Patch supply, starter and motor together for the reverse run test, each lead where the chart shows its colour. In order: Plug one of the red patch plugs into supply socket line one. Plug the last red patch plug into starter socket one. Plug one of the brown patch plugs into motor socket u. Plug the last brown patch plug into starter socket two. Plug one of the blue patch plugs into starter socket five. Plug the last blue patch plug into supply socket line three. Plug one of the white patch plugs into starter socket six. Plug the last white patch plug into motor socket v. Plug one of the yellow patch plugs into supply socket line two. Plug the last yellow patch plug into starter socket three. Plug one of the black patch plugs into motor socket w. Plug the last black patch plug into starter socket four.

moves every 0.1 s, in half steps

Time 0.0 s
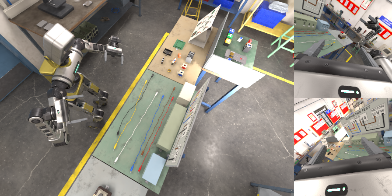C565 R433671315596507526522534409110e377737285 L453706417509507401407464489110e418761502

hold
B501500494
B502500480
R499500498 B504500462
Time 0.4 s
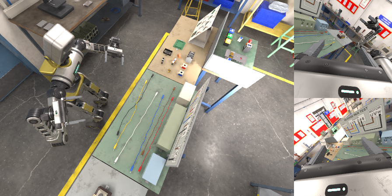C565 R431671313597507523520534408110e375737284 L453706415506507400407464492110e421761500

B506500448
L501500497 B508500441
L501500497 B508499441
R500500500 B506499449
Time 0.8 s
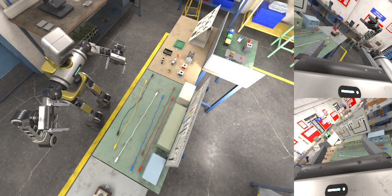C565 R415671300600507505503534406110e357737282 L456706396488507401407464509110e438761488

B504500464
B502500483
R502500503 L501500504 B506500496
B517500501
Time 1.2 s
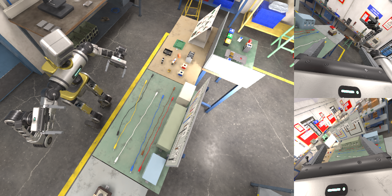C565 R411671297600507500498534406110e350737282 L456706391483507402408464514110e445761481

R504502499 L503502500 B532500501
B545500500
B554500499
B560500499
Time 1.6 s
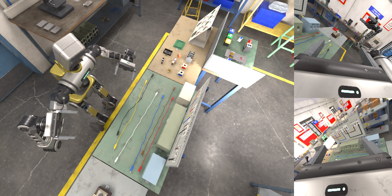C565 R427671292600507500498534406110e366737276 L472706385483507402408464513110e461761476

B561500499
B559500499
B552500500
B542500500
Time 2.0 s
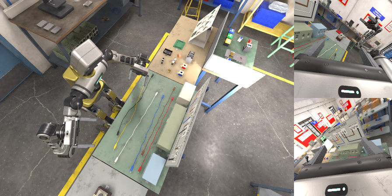C565 R453671282600507500498534406110e390737268 L499707375483507402408464514110e485761467

B529500500
B515500500
B504500494
B501500479
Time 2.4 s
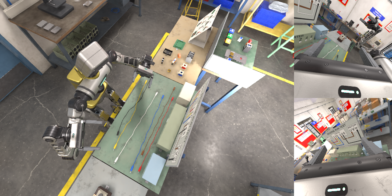C565 R457671279600507499497534406110e397737265 L504706372481507402408464515110e493761463

B503500464
R500500497 B505500458
B505500466
B503500483
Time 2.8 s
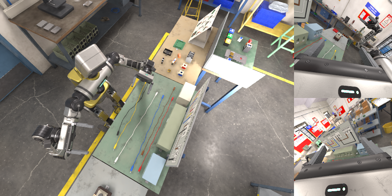C565 R446671274599507488487534407110e384737266 L502706361471507405410464525110e502761454

R501500501
hold
hold
hold
E501501
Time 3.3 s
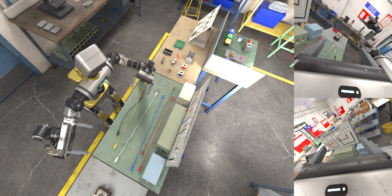C565 R446671274599507488487534407110e384737266 L503706361471507404410464524110e502761453

E515509
E539524
E561537
E564539
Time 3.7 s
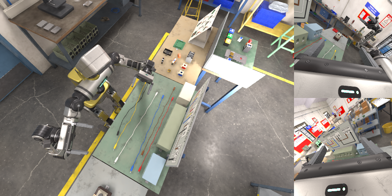C565 R446671274599507488487534407110e384737266 L503706361471507404410464524110e502761453

E546528
hold
hold
hold
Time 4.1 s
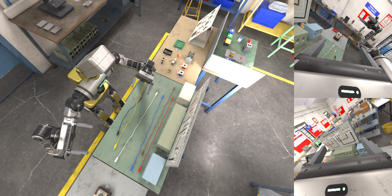C565 R446671274599507488487534407110e384737266 L503706361471507404410464524110e502761453

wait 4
L497498499
L494490496496504500500e504496498
L485482492491506500500e506494499
L478474489488510499500e510490497
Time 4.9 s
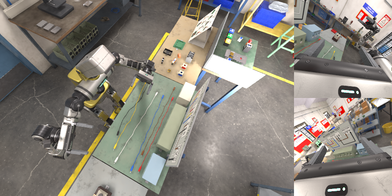C565 R446671274599507488487534407110e384737266 L502705361470505405410465527110e503760453

L471464488485512501500e512486496
L468456485479514504500e513482495
L463450485476516506500e516480496
L462444483475516508500e520476494
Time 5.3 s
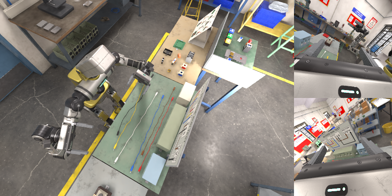C565 R446671274599507488487534407110e384737266 L494695357459490409415468542110e506756452

L465440484474514511500e520474494
L471438483474512515500e521468496
L478440480476508519500e522464495
L490444476478502523500e522462495
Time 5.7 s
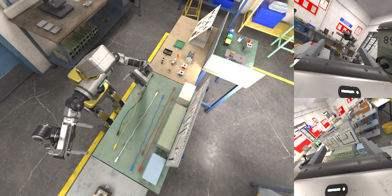C565 R446671274599507488487534407110e384737266 L487682353454469417423468555110e511749451

L503450471482498527500e521460498
L519458466486492530500e521456496
L535474459492482533500e518456500
L554492452499474534500e517454503
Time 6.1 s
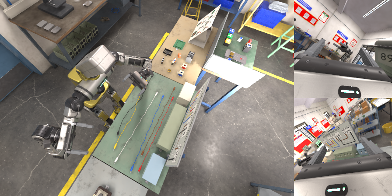C565 R446671274599507488487534407110e384737266 L491674346467452418427458554110e515740450

L569512449508468534500e515450503
L583534447517460534500e514448502
L595556454524454530500e512448505
L605580464533448526500e509448509
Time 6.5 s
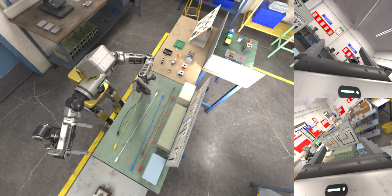C565 R446671274599507488487534407110e384737266 L508680335503458409428436527110e518730451

L611600480540444522500e507448510
L612614499546442519500
L610624522551440517500
L605628548556442514500e500454509
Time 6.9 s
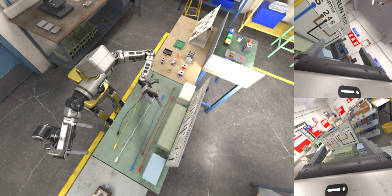C565 R446671274599507488487534407110e384737266 L531704334546491412438426475110e519720453

L596626570560444512500e500452513
Re500498500 L583616588560446512500e497456513
L570606601559450510500e496464511
L556594611558454509500e496466509
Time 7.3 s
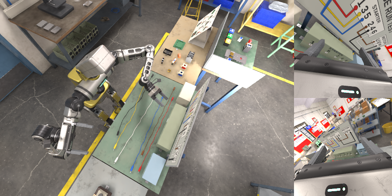C565 R446671274599507488487534407110e384737267 L550729352575530441463445425110e519711456

L545580614556458509500e496470509
L532564612552462509500e496476509
L521548604546468510500e495476507
L511538593540472509500e496478509
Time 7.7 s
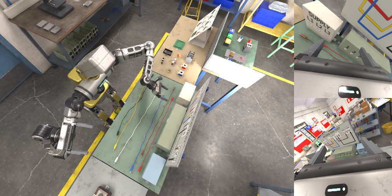C565 R446671274599507488487534407110e384737266 L557744376584551480490477403110e517706458

L507526580533478508500e496486505
L502518562526482507500e497490504
L501512547521486505500e498490501
L500508527513492504500e499492503
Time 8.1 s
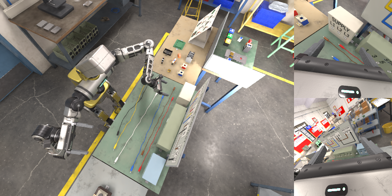C565 R446671274599507488487534407110e384737266 L558748389583556501504496400110e517703460

L499504512
hold
hold
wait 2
R503500501
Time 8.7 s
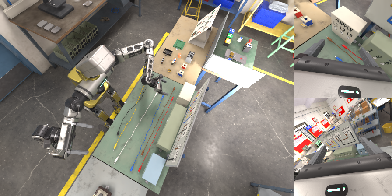C565 R446671274599507488487534407110e384737266 L558749392582558505506500400110e517703460

R506498504500496500500
R511496508499494498500
R515494512501492497500
R522492518501488497500
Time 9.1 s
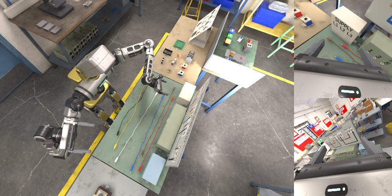C565 R449670276600506492491534406110e384737266 L558749392582558505506500400110e517703460

R526490520500486496500
R531490525502484495500
R536490527504480494500
R538488530505478493500
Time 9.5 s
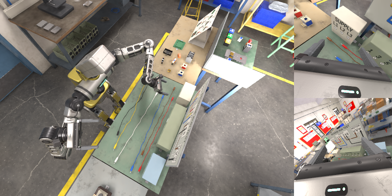C565 R456668282600502507506536407110e386736266 L558749392582558505506500400110e517703460

R540486534505478493500
R542486535507476492500e507492496
R545484535509476491500e507494496
R545486535512476489500e508494498
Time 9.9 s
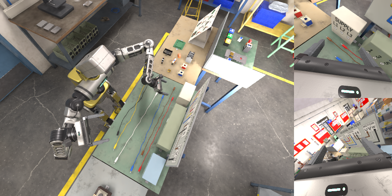C565 R466664289597495524524540412110e388734265 L558749392582558505506500400110e517703460

R545486535514476488500e513494498
R549486534517476489500e512494496 L500500500
R550486528521476489500e512492496
R550490524524478490500e514492497
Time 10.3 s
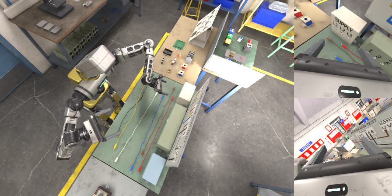C565 R476662296590483539542549424110e390733264 L558749392582558505506500400110e517702460

R551492517527482491500e512494496
R555494510529486490500e510492497
R556500500531490491500e513490498
R559506492534494492500e510490497
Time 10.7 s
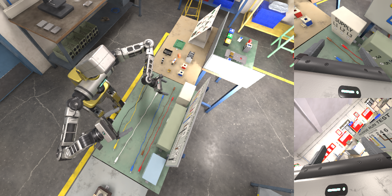C565 R488661298585468543553561441110e393731264 L558749392582558505506500400110e517702460

R562514480536498495500e510490497
R563522470537502497500e505488497
R565532460537508497500e505488497
R563544452535514498500
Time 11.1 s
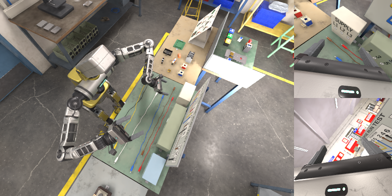C565 R502666291585456530553573458110e395729263 L558749392582558505506500400110e517702460

R562554446532520502500
R560562445528524502500e507486496
R553568446521532503500e520492499
R555584454513538507500
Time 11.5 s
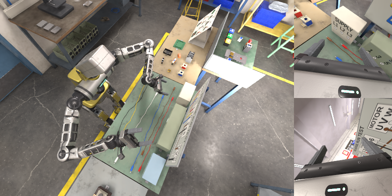C565 R515680280589454504544581463110e398727263 L558749392582558505506500400110e517702460

R553590462503544514500
R550596475494544523500
R544600484485544532500
R536602491480540539500e537482502
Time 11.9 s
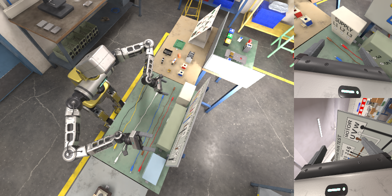C565 R525701275593470477514584447110e405725263 L558749392582558505506500400110e517702460

R526606494478538545500e540480504
R517610489477538552500e538484505
R504614482479538560500e542482508
R490610476483538565500e542474508
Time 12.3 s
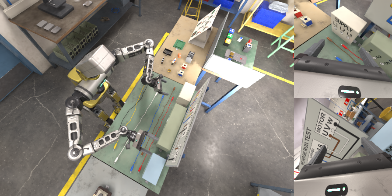C565 R528722272590497457473573437110e414721264 L558749392582558505506500400110e517702460

R476598470491536561500e535474507
R463582467497536555500e530472507
R452568468501536551500e529472508
R448556473504534547500e526472507
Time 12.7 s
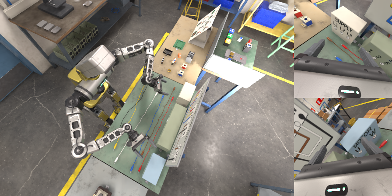C565 R521740266570529434431550448110e420716265 L558748392582558505506500400110e517702460

R445544476504532543500e522472509 Le500502500
R443532480506532538500e520476508
R443522484506532533500e521476510
R444516488505528531500e515476508
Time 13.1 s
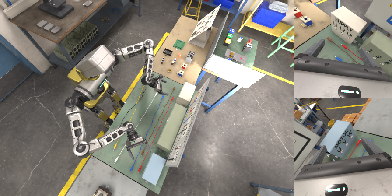C565 R507748261538549422408525471110e425710267 L558749392582558505506500400110e517702460

R447510493504526529500e515480508
R451504496504522525500e513482507
R457502499504520521500e510484506
R463500498502516517500e507486505
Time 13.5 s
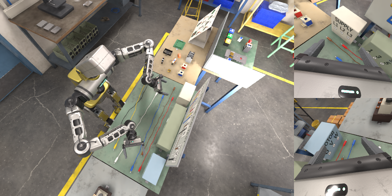C565 R497749260516556419401508487110e427706268 L558749392582558505506500400110e517703460

R470496499501514515500e504488503
R476498501502512513500e506492504
R483498502502508508500
R491498500500504504500
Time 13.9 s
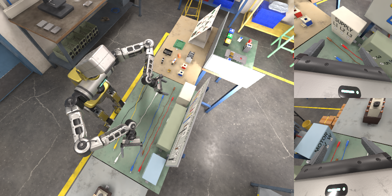C565 R492749260506557418400501493110e428704269 L558749392582558505506500400110e517702460

hold
R500500500
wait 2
R503512496 L504512500500492500500
R505526493500500500473 L508524498500486500473
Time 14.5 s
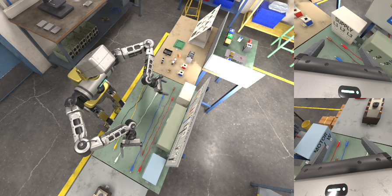C565 R492749260505557418400500494110e428704269 L558749392582558506508500400110e517703459

R512536480 L519534493502478499500
R519540470498500501460 L528538493501472497460
R527542464498500501466 L533542490499468498466
R529542460500500500478 L539544489499466498466
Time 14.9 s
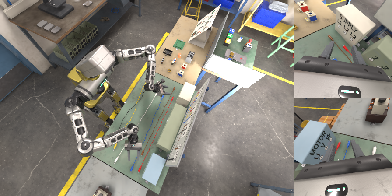C565 R496758255504557418400500494049e430709270 L564757390579557522527500404049e520707447

R530542458500500500500 L541544488500464500500
R528544459 L540544486502464499500
R527544460499500498500 L538544487501464497500
R526546462497500499500 L536546491499468498500
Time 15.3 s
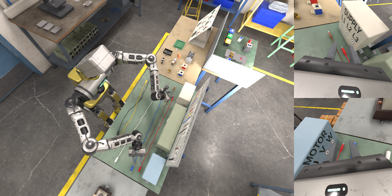C565 R502767246504556418400500495036e434714271 L573767387571556543552500415036e522714431

R519546472 L528546493500476500500
R513542482 L520542494500488500500
R506530490 L512530496499496498500
R504520495e507504505 L504518500
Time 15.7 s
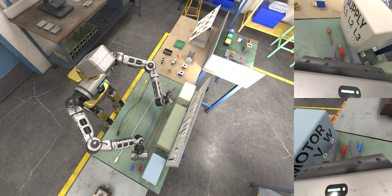C565 R505776241504556417400500495036e437719274 L577776386565556551562500421036e520721423

R504510498 L502508499
R502506499 L502504499
L500502500
hold
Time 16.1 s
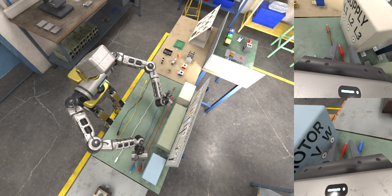C565 R506778241504556417400500495036e438719274 L577777386565556551562499421036e520722422

hold
hold
hold
R502510499500500500497 L502510499500500500496
R504520500500500500496 L504520498500500500495
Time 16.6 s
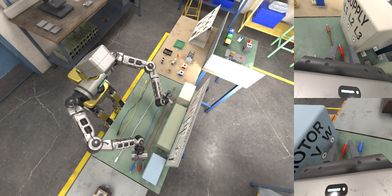C565 R506778241504556417400500495035e438719274 L577777386566556551562499421033e520722422

R504528500 L504530498
R503530501500502500500 L502532499
R502526499 L500528500
R500520500 L500520500
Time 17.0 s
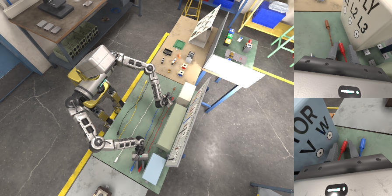C565 R507784240503556417400500496032e440723276 L578784386566556551562500421031e519726420

R500512500 L500512500
R500508500 L500506500
hold
hold
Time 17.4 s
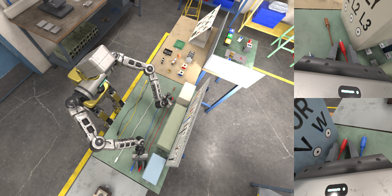C565 R507786240503556417400500496032e440724276 L578786386565556551562500421031e519727420

R500500500500500500468 L500500500500500500469
hold
hold
hold
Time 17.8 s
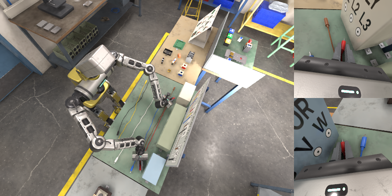C565 R507786241504556417400500496012e440724276 L578786386566556551562499421013e519727420

hold
hold
hold
hold
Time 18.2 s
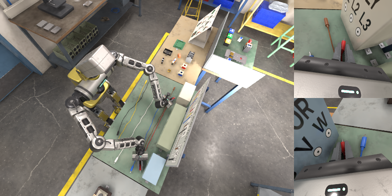C565 R507786241504556417400500496012e440724276 L578786386566556551562499421012e519727420

R501482506 L500500500
R503458514 L498500501
R508434525 L496498502
R512420537500498500500 Le502490499
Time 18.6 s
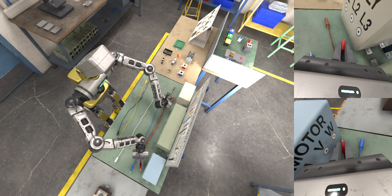C565 R508776245504556417400500495012e440720276 L577786386565556551562500421012e519727420

R519412551500490500500 L498496501
R523412562500480500500e496448497 L498494501e502496499
R527418571500474500500e501450502 L501488502
R529428579500474500500e503458505 L500482504
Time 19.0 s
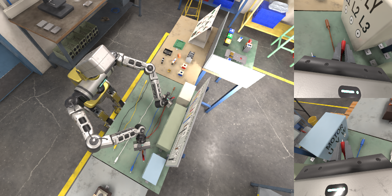C565 R513758259516556419402500480012e440710275 L577784386565556551562500421012e519725421

R532438589500474500500e514468513 L502478508500506500500
R533446595500474500500e518470518 L504474512500512500500
R536456601500472500500e526474525 L505476518500522500500
R537464603500472500500e531480529 L506478521500530500500
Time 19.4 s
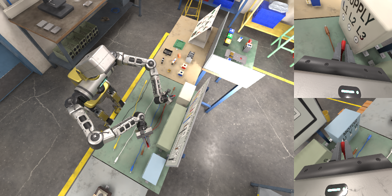C565 R520747279532556424408500461012e444703279 L578779389571556543552500414012e521721428

R537474604500474500500e536484536 L506482526500534500500
R539484608500474500500 L506484529500536500500
R542494609500472500500 L507486532500536500500
R544500608500472500500 L507488537501536502500
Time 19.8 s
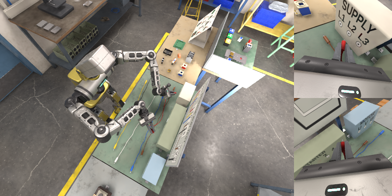C565 R527744300545556430416500445012e452701288 L579776395579555525531499405012e521715445

R545508605500472500500 L507488537500536500500
R545514605502472499500 L509492536500536500500
R546522604502472499500 L509494536500536500500
R547528602500472500500e537516560 L511494535500538500500
